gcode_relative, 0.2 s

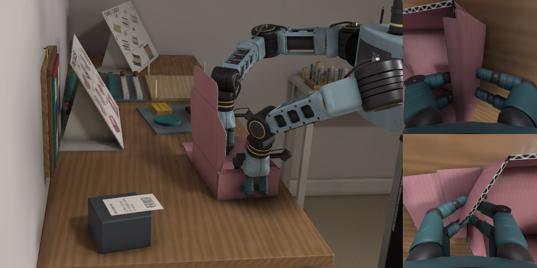R 476 -144 20, -1 0 -100, -7 100 0, 0, tips 20 -11 129, 19 3 126, -19 3 127, -19 -7 128. L 457 112 23, 5 -38 -92, -12 91 -39, 12, tips 19 16 107, 19 -13 106, -19 -13 106, -19 15 107. Base. Camera 814 1454 661, -16 -93 -34, -99 15 6

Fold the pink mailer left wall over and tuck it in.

T1 G91 G1 X0.0 Y-0.4 Z0.0
T2 G91 G1 X-1.0 Y2.2 Z-2.3 A1.2 B0.2 C-0.5 S0.0
T2 M100 (index) 0.0 -1.1 1.1
